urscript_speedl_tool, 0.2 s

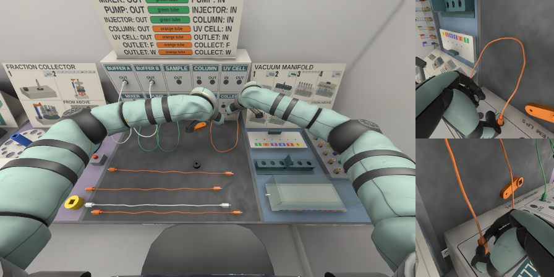R 136 447 531, 35 61 71, -87 49 0, 3, tips 15 27 91, 15 49 92, 5 38 52. L 13 403 423, -29 64 71, -91 -42 0, 13, tips 14 -21 91, 14 -58 92, 5 -36 62. Base. Head 0 46. Camera 1391, 0 78 62, 100 0 0

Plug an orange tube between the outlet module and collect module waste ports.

speedl(in_tool([-0.008, 0.001, 0.006, 0.00, 0.00, 0.00]), a=5) # right
rq_move(255) # right
set_thumb([0.000, 0.000, 0.000]) # right
set_index([0.000, 0.000, 0.000]) # right
set_middle([0.000, 0.000, 0.000]) # right
speedl(in_tool([0.000, 0.000, 0.000, 0.00, 0.00, 0.00]), a=5) # left
rq_move(213) # left
set_thumb([0.000, 0.000, 0.000]) # left
set_index([0.000, 0.000, 0.000]) # left
set_middle([0.000, 0.000, 0.000]) # left
set_base([0.000, 0.000, 0.00])
set_head([0.00, 0.00])
